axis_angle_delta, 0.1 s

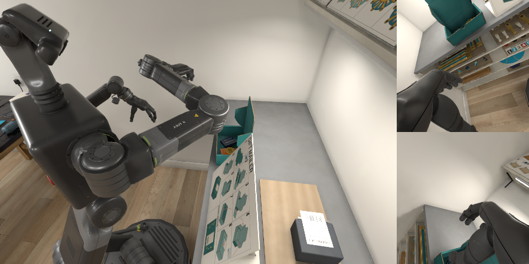R 492 92 1175, 38 3 -92, 92 7 39, 63, tips 15 8 124, 24 85 125, 6 85 126, -10 40 66, -21 39 59. L 329 270 967, -7 6 -100, -77 63 9, 96, tips 15 12 123, 21 -106 124, 4 -106 125, -13 -107 122, -27 -101 104. Base. Camera -41 -598 1606, 51 58 -64, 73 -68 -4

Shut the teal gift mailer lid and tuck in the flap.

right position: 0.1 0.0 0.0; rotation: -0.81 0.58 0.02 0.1; gripper: 6.3; thumb: 0.0 0.0 0.0; index: 0.0 0.0 0.0; middle: 0.0 0.0 0.0; ring: 0.0 0.0 0.0; little: 0.0 0.0 0.0
left position: 0.0 0.0 0.0; rotation: -0.57 0.82 0.08 0.2; thumb: 0.0 0.0 0.0; index: 0.0 0.0 0.0; middle: 0.0 0.0 0.0; ring: 0.0 0.0 0.0; little: -0.1 -0.3 -0.2
base: 0.6 1.5 -2.5
